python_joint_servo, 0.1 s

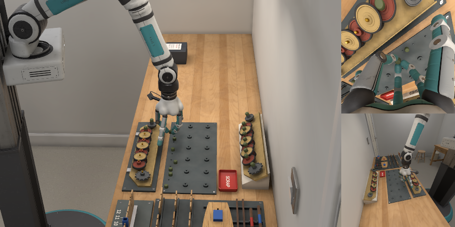R joints 12 55 105 0 20 2, 538 -102 66, 0 0 -100, 97 -25 0, 11, tips 0 -14 146, 99 -32 140, 8 11 146, -8 11 146, -101 -33 139. Torso joints 877. Base. Camera 293 -1779 1173, 12 84 -52, 99 -17 -4
arm.servo_j([0.212, 0.968, 1.829, -0.002, 0.341, 0.044])
arm.gripper.move(0.011)
arm.move_thumb(0.000, -0.014, 0.146)
arm.move_index(0.099, -0.032, 0.140)
arm.move_middle(0.008, 0.011, 0.146)
arm.move_ring(-0.008, 0.011, 0.146)
arm.move_little(-0.101, -0.033, 0.139)
torso.move(0.877)
base.move(0.000, 0.000, 0.000)

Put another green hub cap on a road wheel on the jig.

arm.servo_j([0.201, 0.884, 2.009, -0.002, 0.252, 0.055])
arm.gripper.move(0.000)
arm.move_thumb(0.000, -0.011, 0.145)
arm.move_index(0.097, -0.031, 0.141)
arm.move_middle(0.006, 0.008, 0.144)
arm.move_ring(-0.006, 0.009, 0.145)
arm.move_little(-0.103, -0.033, 0.137)
